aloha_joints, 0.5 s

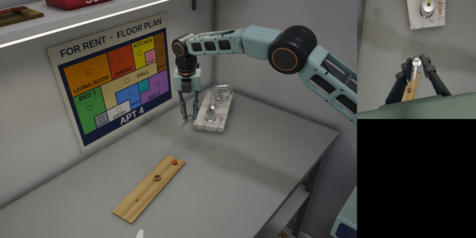R joints -15 52 -15 54 9 73 55, 680 73 151, 3 -5 -100, -79 -61 1, 27. Torso joints 408. Base. Camera 47 714 757, 61 -55 -57, -70 -71 -6
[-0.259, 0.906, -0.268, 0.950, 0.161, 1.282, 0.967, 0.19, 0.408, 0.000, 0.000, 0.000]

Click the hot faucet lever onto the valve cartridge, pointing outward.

[-0.024, 0.991, -0.214, 0.766, 0.174, 1.366, 0.639, 0.00, 0.408, 0.000, 0.000, 0.000]
